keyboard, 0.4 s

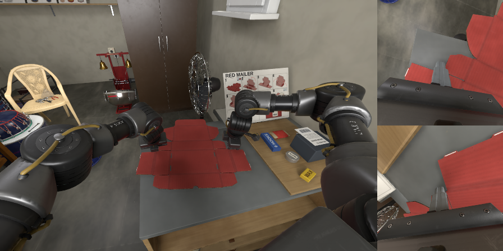R 199 541 529, 3 94 33, -9 33 -94, 0. L -161 540 514, -10 90 43, 97 0 24, 0. Base. Camera 1417, 0 62 79, 100 0 0

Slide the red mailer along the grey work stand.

R> f2 s1 L> f2 w1
